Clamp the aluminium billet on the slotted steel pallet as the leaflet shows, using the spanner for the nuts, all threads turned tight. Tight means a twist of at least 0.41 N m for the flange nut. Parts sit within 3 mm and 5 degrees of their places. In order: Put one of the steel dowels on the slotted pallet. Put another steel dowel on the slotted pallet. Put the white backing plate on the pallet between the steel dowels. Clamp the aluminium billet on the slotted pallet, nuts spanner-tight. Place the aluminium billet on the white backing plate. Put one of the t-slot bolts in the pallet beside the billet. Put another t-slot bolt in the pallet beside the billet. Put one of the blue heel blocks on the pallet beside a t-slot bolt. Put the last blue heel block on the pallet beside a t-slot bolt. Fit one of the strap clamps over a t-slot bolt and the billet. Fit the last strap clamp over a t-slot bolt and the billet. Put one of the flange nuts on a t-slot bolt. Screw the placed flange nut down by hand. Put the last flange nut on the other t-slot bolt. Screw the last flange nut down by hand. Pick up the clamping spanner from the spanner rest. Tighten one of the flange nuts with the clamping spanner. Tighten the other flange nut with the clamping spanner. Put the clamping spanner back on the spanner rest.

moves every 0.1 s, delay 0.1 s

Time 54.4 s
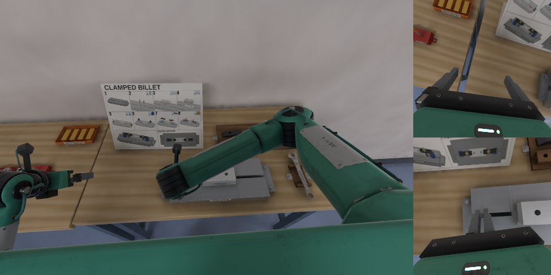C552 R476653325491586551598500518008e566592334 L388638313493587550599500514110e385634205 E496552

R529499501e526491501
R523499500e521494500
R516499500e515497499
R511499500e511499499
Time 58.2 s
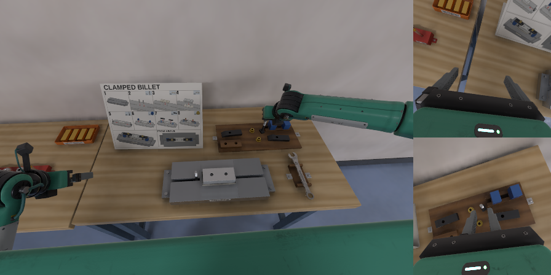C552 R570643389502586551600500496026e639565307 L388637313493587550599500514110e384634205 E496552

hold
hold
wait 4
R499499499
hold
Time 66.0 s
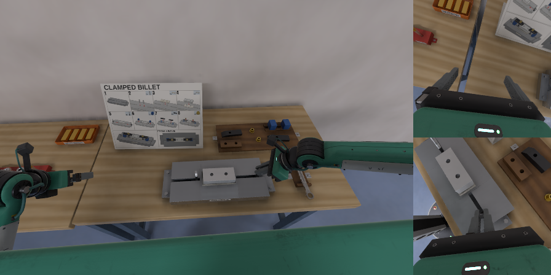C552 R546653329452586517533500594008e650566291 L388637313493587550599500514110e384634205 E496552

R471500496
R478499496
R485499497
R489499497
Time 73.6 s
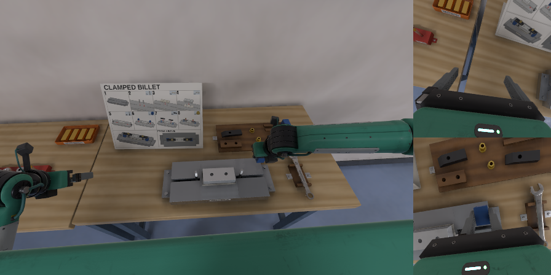C552 R552649341498594534600500508030e640568305 L388637313493587550599500514110e384634205 E496552

R488512476e491513507
R495511489
R499507496
hold
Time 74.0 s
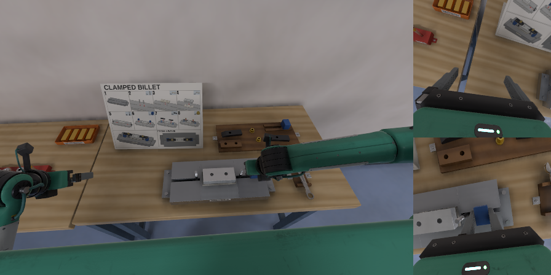C552 R546655329497594534600500508030e637574308 L388637313493587549599500514110e384634205 E496552

hold
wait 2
R500499499
R500502499
R500504499
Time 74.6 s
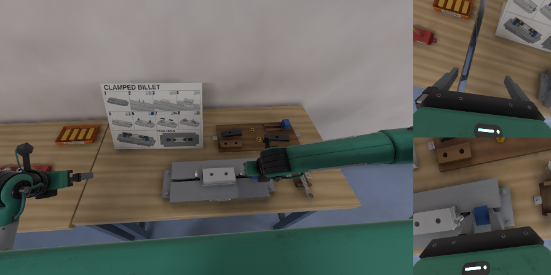C552 R546656329497594533600500509030e636575308 L388637313493587550599500514110e384634205 E496552

R501504499501501500500
R501504499
R500504499
R500503499
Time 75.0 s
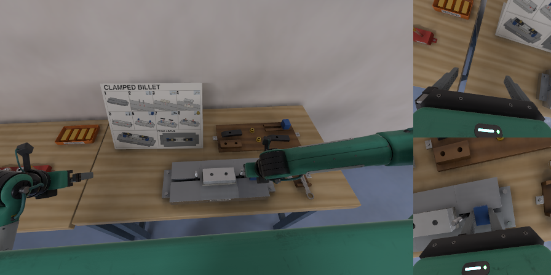C552 R547658330498594534600500508030e636576308 L388637313493587550599500514110e384634205 E496552

R500501499
hold
hold
R500498499
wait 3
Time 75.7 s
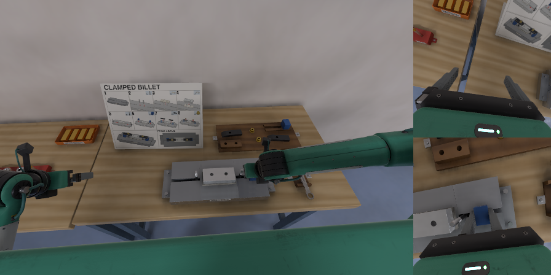C552 R546659330498594534600500508030e636577308 L388637313493587550599500514110e384634205 E496552

R500499499500500500511
hold
hold
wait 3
R501490495
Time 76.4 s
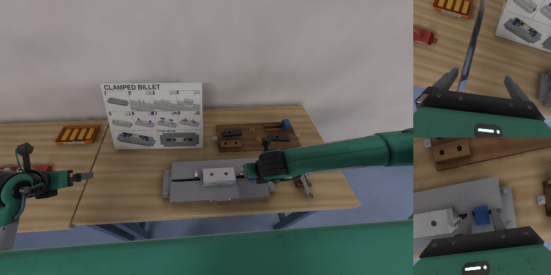C552 R546659330498594534600500508041e636577308 L388637313493587550599500514110e384634205 E496552

R501480491
R501475491
R504473494
R514476510502500500500e515482488
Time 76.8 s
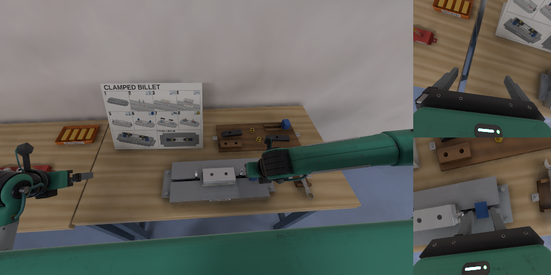C552 R547652327498594534600500508041e638574307 L388637313493587550599500514110e384634205 E496552

R525482526503500500500e520478481
R533486538504500500500e522479476
R538489546504500501503
R540493548504500501500
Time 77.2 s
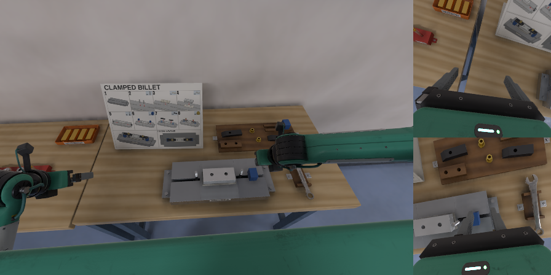C552 R556644337497593538600500508041e645566299 L388638313493587550599500514110e384634205 E496552

R540496548505500500500
R539499548505500500500
R539502548505500500500e504494494
R539505548505500500500
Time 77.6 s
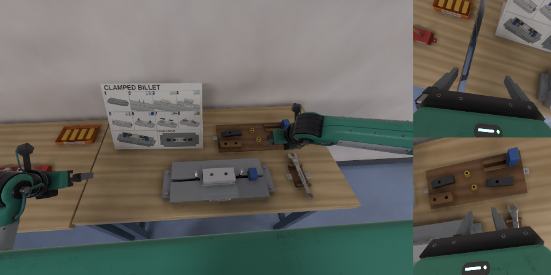C552 R575643362496590544600500508044e651562290 L388638313493587550599500514110e384634205 E496552

R538508548506500500500
R538513546505500500500
R536516544505500500500
R530516539505500500500
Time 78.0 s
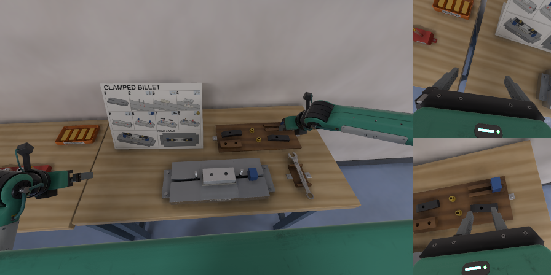C552 R590647381496587549600500508044e651562291 L388637313493587550599500514110e384634205 E496552

R523515530e491505514
R513512520502500499500e491503514
R504510510
R500506503501500500500
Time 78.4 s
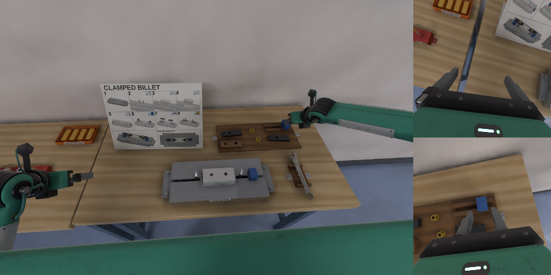C552 R600654395496585553600500508044e647565296 L388637313493587550599500514110e384634205 E496552

R499501500
hold
hold
hold
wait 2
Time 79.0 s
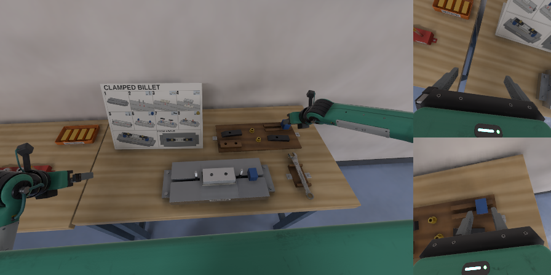C552 R600655397496584554600500508044e647565297 L388637313493587550599500514110e384634205 E496552

R498499498
hold
hold
hold
R499506505
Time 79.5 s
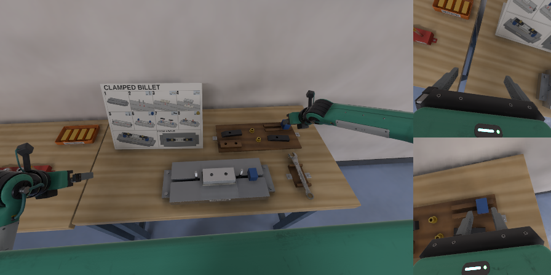C552 R600655397496584554600499508044e647565297 L388637313493587550599500514110e384634205 E496552

R499513510
R499516512
R499515511
R499511507
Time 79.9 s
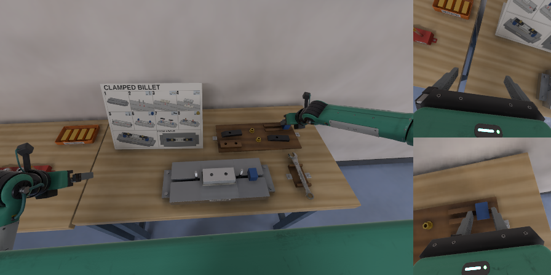C552 R600661401496585553600500508044e644568300 L388637313493587549599500514110e384634205 E496552

R499506504501500500500
R500502501
hold
R500499499
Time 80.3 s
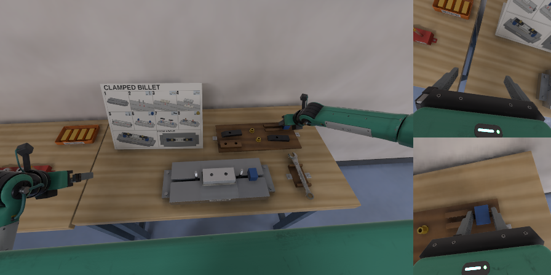C552 R599664403496584554600500508044e641570303 L388637313493587550599500514110e384634205 E496552

R500499499500500500460
R500499499500500500460
R499499499500500500468
R499499499
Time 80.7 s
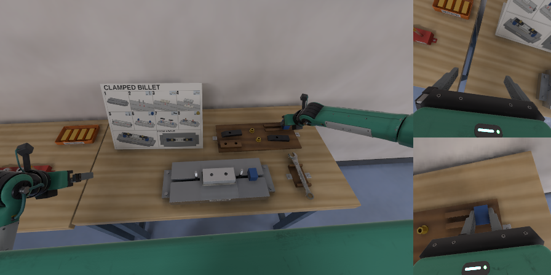C552 R599664403496584554600500508030e641570303 L388637313493587550599500514110e384634205 E496552

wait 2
R498488499
R493477499e502489500
R478471499e499488504
R461469498e493491511
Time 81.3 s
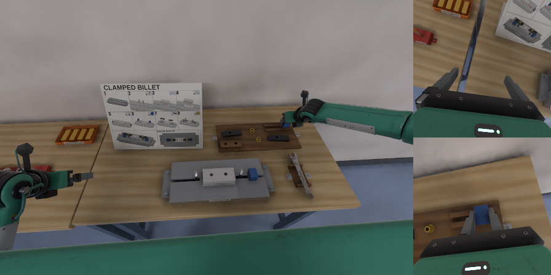C552 R597659403496584554600500508030e642568302 L388637313493587549599500514110e384634204 E496552

R450468499
R445467499
R444467498
R444467498e479492523
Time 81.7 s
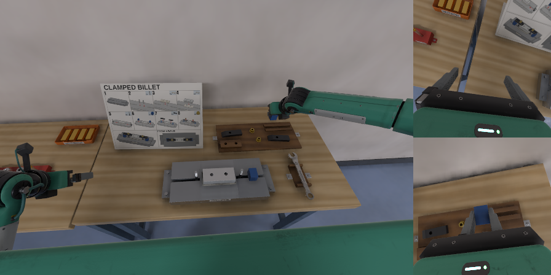C552 R575645402496584554600499508030e638565308 L388637313493587549599500514110e384634205 E496552

R443470496e476490525
R441475493e472494526
R440482488e471496525
R439488484e468498525
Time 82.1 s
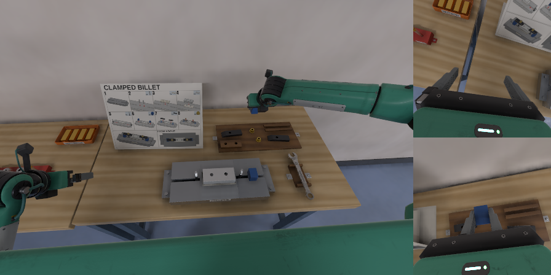C552 R550634400496584554600499508030e628562318 L388638313493587549599500514110e384634204 E496552

R441495478e467504523
R443497473e466506521
R447499466e468507518
R451499460500500501500e469505516
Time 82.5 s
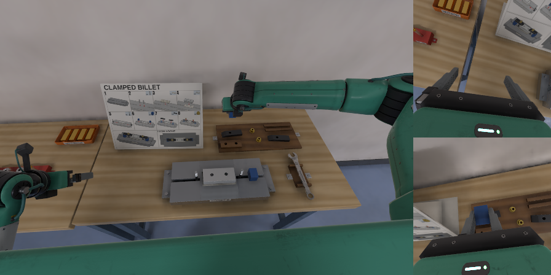C552 R525632389496584554600499508030e614563328 L388638312493587549599500514110e385634204 E496552

R457500454e470504514
R461499450
R462499448
R462499448
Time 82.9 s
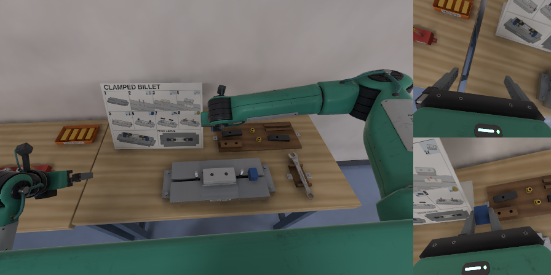C552 R504632366496584554600500508030e598566335 L388637313493587550599500514110e385634205 E496552

R462499449e459510511
R463501449e457509510
R465506448e454514507
R468512449e452520503
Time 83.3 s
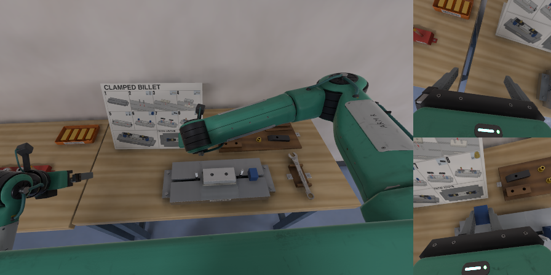C552 R488633343496584555600500508030e579571339 L388638313493587549599500514110e385634205 E496552

R474523453e458526499
R482532460e466529495
R490534473e478525494
R496530486
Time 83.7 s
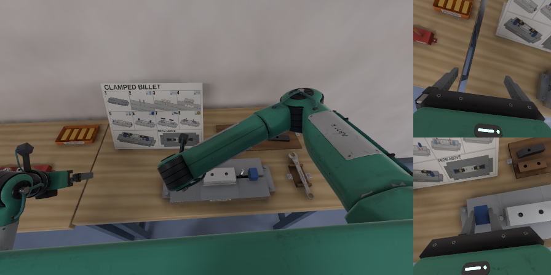C552 R479646327496584555600500508030e564583338 L388637313493587550599500514110e385634205 E496552

R500523494499500500500
R501515497
R501506498
R501501499
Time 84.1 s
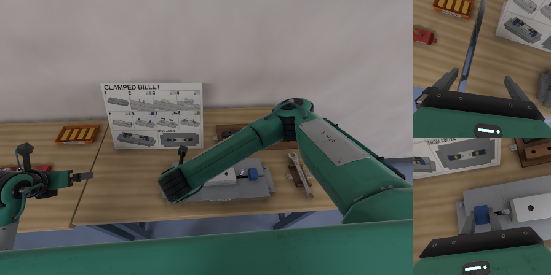C552 R478654325496584554600500508030e562587336 L388637313493587550599500514110e385634205 E496552

hold
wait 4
R502498499
hold
R502498499
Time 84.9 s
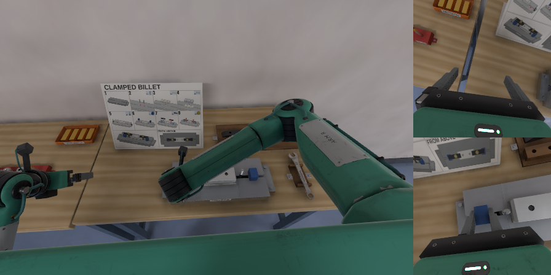C552 R479654325496584554600500508030e563587336 L388637313493587550599500514110e385634205 E496552

hold
hold
R501499499
R501501498501500500500
R501503497
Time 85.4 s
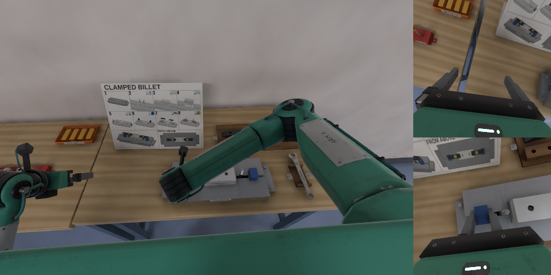C552 R479654325496584554600500508030e563587336 L388637313493587550599500514110e385634205 E496552

R501504497
R501503498
R501503499
R501504499
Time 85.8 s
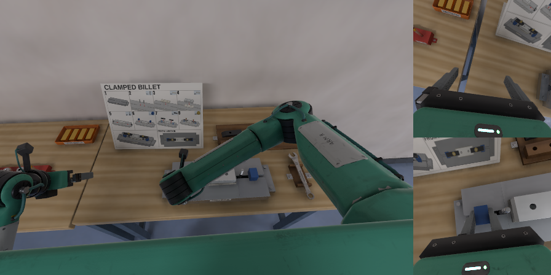C552 R479657325496584554600500508030e563589335 L388637313493587550599500514110e385634205 E496552

R501504499
hold
hold
R501500499500500500511
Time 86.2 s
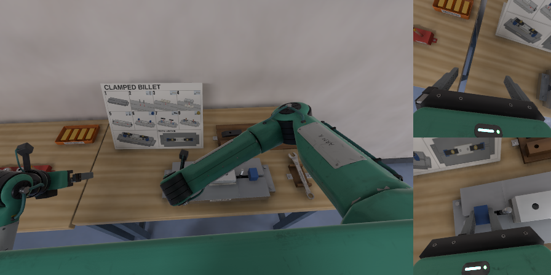C552 R479658325496584554600500508030e563590335 L388637313493587550599500514110e385634205 E496552

hold
hold
hold
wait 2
R502490493
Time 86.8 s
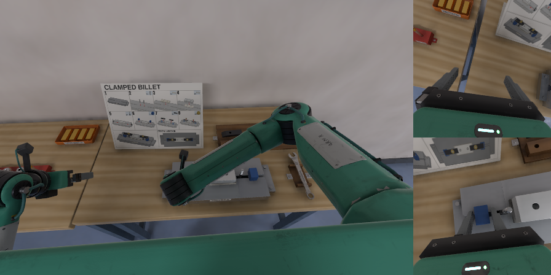C552 R479659325496584554600500508041e563590335 L388637313493587550599500514110e385634205 E496552

R502480487
R502475484e493485505
R504473485500501500500e489473508
R513471494500506500500e497469509
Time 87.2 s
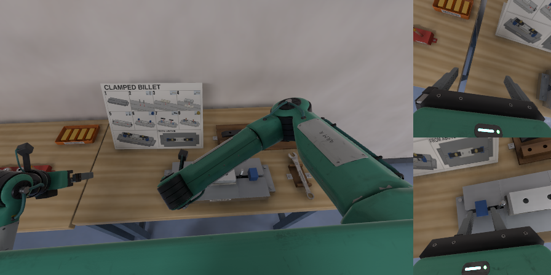C552 R480650320496584554600500508041e561587336 L388637313493587550599500514110e385634205 E496552

R525471506500512500505e509466509
R539476519500518501500e527473506
R550482529500522501500e545483502
R556490533499524500500e552492497
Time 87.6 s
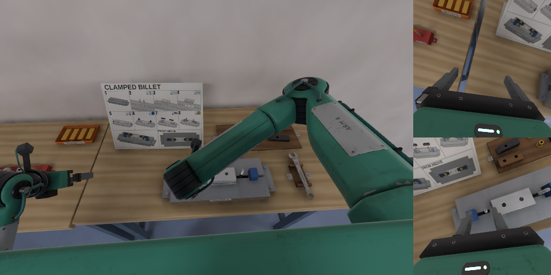C552 R493639325506584554599501487046e566573340 L388637313493587550599500514110e385634205 E496552

R557496534499524500500e552495493
R557500533500524500500e549497490
R556499533500524500500e548496488
R556499532500523500500e545495486
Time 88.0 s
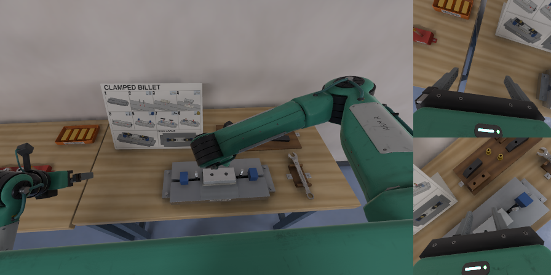C552 R517638340525585547588501452046e589571337 L388638313493587550599500514110e385634205 E496552

R556499532500523500500e541494485
R556499532500524500500
R555500532500524500500
R555503532500523500500
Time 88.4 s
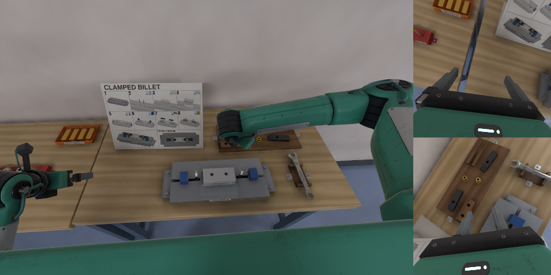C552 R544638357541585533561501421046e611568329 L388637313493587550599500514110e384634205 E496552

R554507531500523501500
R552516529500524501500e516504489
R549523528500524500500e509506493
R547529527500524500500
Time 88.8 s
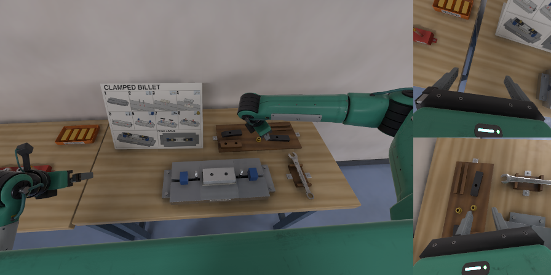C552 R564644370549586518533501406046e619569324 L388637313493587550599500514110e384634205 E496552

R544532525500523500500
R537530520500519500500
R529525515500514500500
R519518509501508500500
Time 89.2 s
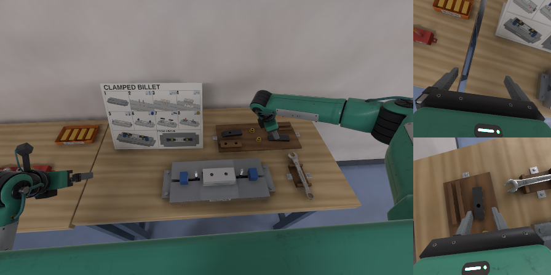C552 R581657380552586500501500400046e619575322 L388637313493587550599500514110e384634205 E496552

R510512503501503500500
R504506500
hold
hold
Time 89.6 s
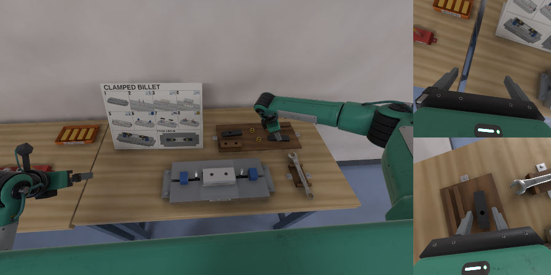C552 R586662382551586498496500400046e618578322 L388637313493587550599500514110e384634205 E496552

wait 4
R499499499
hold
hold
hold
R506507499
